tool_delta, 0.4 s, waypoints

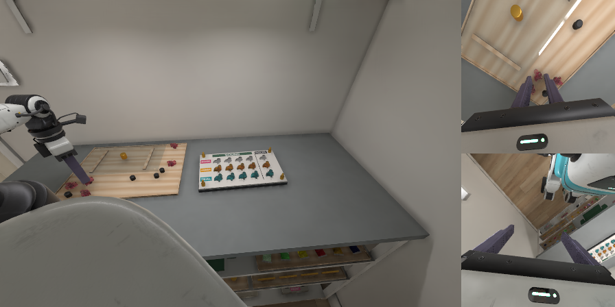R 321 106 -81, 0 100 0, -73 0 68, 128. L -522 447 423, 0 100 -1, 78 0 -62, 33. Base. Head 43 39. Camera 489, 0 63 78, 100 0 0

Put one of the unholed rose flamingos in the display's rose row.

R500500500 L500500517501501501500 B500500500
